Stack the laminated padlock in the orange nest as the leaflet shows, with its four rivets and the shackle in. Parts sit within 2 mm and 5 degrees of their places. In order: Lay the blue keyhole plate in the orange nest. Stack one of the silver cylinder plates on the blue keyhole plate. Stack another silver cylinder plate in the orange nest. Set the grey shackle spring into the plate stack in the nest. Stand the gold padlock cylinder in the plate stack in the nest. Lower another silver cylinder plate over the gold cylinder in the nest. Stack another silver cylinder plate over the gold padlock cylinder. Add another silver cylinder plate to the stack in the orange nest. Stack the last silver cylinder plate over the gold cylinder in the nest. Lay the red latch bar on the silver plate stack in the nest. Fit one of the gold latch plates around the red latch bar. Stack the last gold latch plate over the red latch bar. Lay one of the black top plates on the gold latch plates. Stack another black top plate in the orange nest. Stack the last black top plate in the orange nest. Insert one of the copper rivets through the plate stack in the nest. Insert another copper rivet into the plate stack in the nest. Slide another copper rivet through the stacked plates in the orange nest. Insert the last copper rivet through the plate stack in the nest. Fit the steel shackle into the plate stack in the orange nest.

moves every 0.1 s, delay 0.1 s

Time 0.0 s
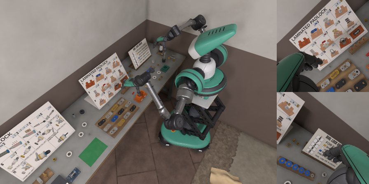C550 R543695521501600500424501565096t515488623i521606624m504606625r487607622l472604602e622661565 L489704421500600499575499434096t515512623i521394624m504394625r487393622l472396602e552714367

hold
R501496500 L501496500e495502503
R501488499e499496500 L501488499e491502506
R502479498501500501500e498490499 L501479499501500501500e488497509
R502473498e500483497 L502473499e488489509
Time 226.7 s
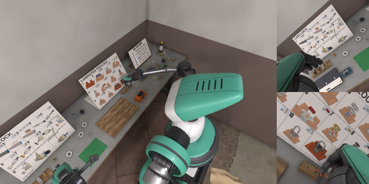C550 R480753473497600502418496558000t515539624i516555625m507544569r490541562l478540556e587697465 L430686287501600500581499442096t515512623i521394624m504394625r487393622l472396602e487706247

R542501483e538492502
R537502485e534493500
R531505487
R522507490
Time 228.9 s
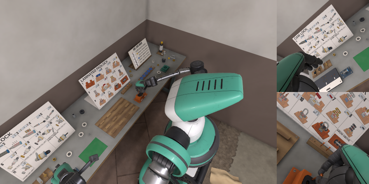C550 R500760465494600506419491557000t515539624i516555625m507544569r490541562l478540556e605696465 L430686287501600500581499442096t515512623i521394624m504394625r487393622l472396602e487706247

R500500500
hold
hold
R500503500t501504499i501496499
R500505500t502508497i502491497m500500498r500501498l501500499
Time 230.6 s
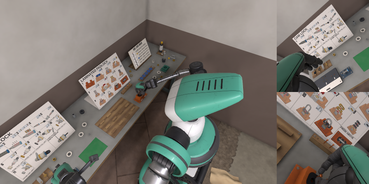C550 R500764465494600506419491558001t515535624i516558625m507544568r490541560l478541554e605698464 L430686287501600500581499442096t515512623i521394624m504394625r487393622l472396602e487706247

Rt500498500m500500502r500501503
R500499500t500497500i499503500m500500502r500500503l500500502
R498493501m500500502
R494487504m500500502r500500502l500500502
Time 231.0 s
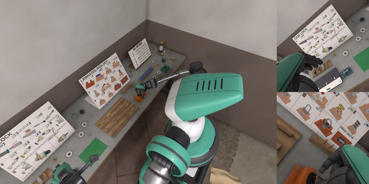C550 R499763465494600506419491558006t515532624i515561625m507544570r490541564l478541557e604697464 L430686287501600500581499442096t515512623i521394624m504394625r487393622l472396602e487706247

R485485510500500499500m500500502r500500502
R476488516499500499500m499500502l500499501
R466492522498500499500r500499501l501498502e470500503
R461496526498500499500m500500502
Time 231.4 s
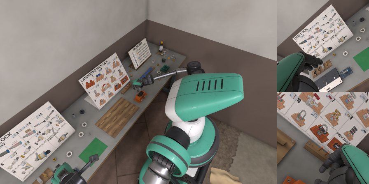C550 R490759472495600505419493558006t515532624i515562625m506544573r490541566l478540559e596697466 L430686287501600499581499442096t515512623i521394624m504394625r487393622l472396602e487706247

R459497527499500499500
R461498526499500499500m500499501
R468505521499500499500
R477513515
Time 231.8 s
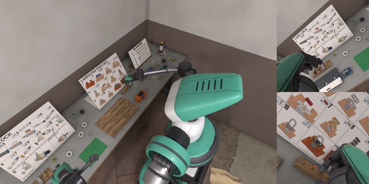C550 R474759482497600502418496557006t515532624i515562625m506543574r490540566l479539560e580699464 L430686287501600499581499442096t515512623i521394624m504394625r487393622l472396602e487706247

R488517509
R496515504
R500509501500501500500
hold
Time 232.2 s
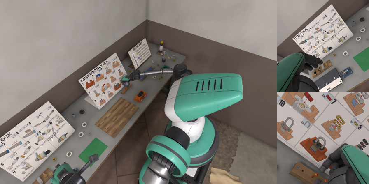C550 R471764485497600502419497558006t515532624i515562625m506543574r490540566l479539560e576702463 L430686288501600499581499442096t515512623i521394624m504394625r487393622l472396602e487706247

R500500500500500500500
hold
hold
R499502501
R497505502
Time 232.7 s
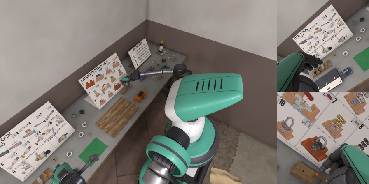C550 R470765485497600502419497558006t515532624i515562625m506543574r490540566l479539560e576702463 L430686287501600500581499442096t515512623i521394624m504394625r487393622l472396602e487706247

R496508503
R497510502e494500498
R498509501
R499506500
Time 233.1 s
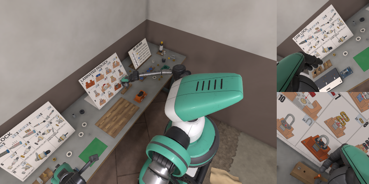C550 R469768486497600502418497558006t515532624i515562625m506543574r490540566l479539560e573702462 L430686287501600500581499442096t515512623i521394624m504394625r487393622l472396602e487706247

hold
R500501500
hold
Rt500504500i500496500
hold
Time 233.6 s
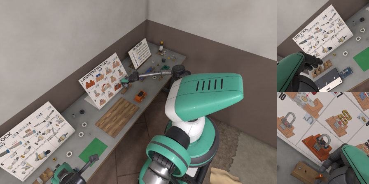C550 R469769486497600502419497558005t515533624i515561625m506543574r490540566l479539560e573703462 L430686287501600500581499442096t515512623i521394624m504394625r487393622l472396602e487706247

Ri501496500
Rt500503500i501496500
Rt500501500l500500499
Rt500502499i500497499m500500498r500500498l500501498
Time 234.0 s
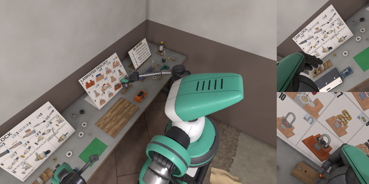C550 R469769486497600502419497558000t515537624i517556625m506543574r490540566l479539560e573703462 L430686287501600500581499442096t515512623i521394624m504394625r487393622l472396602e487706247

Rt500500501i499500500m500501500r499500500l500501500
Rt500502499i500497499m500500499r500500499l500500499
Rt500502500m500500498r500501498l500500499
Rm500500497l501500498
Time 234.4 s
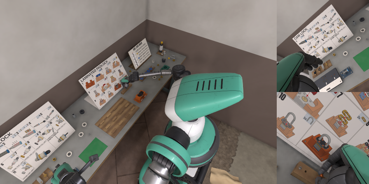C550 R469769486497600502419497558000t515537624i516554625m506543573r490540565l478539558e573703462 L430686287501600500581499442096t515512623i521394624m504394625r487393622l472396602e487706247

Rm500500497r500500498l501500498
Rt500502499r500500498
hold
Rm500500499
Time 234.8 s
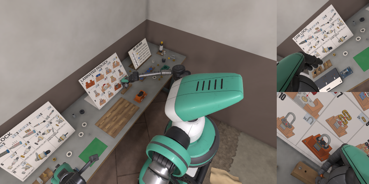C550 R469769486497600502419497558000t515538624i516554625m506544570r490541562l479539556e573703462 L430686287501600500581499442096t515512623i521394624m504394625r487393622l472396602e487706247

hold
R500497500l500501499
R500494500
R500489500
R501486500
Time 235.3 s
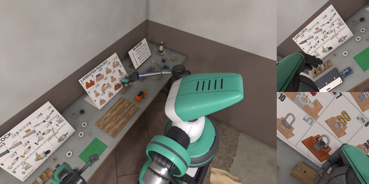C550 R469768486497600502419497558000t515538624i516554625m506544569r490541562l479540556e574702462 L430686287501600500581499442096t515512623i521394624m504394625r487393622l472396602e487706247

R500483500
R500481500
R502479498
R507477495
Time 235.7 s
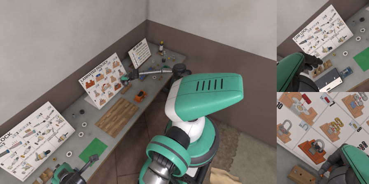C550 R469761486497600502419496558000t515538624i516554625m506544569r490541562l479540555e575699463 L430686287501600500581499442096t515512623i521394624m504394625r487393622l472396602e487706247

R517480489
R528486482
R537494476
R541498472e540493504
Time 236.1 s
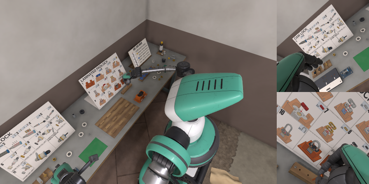C550 R478754480497600503419496558000t515538624i516554625m506544569r490541562l479540555e587697465 L430686287501600500581499442096t515512623i521394624m504394625r487393622l472396602e487706247

R543500471e539492502
R542501471t501502500e538493500
R538503473e533495498
R532504478e527495497
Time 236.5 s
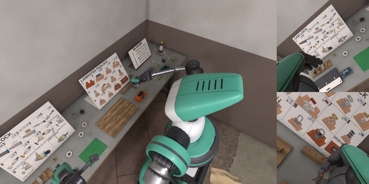C550 R495753468497600503419496558000t515537624i516554625m506544569r490541562l479540555e602694465 L430686287501600500581499442096t515512623i521394624m504394625r487393622l472396602e487706247

R523506484499500500500
R514509490
R507509495t500502499
R502505498
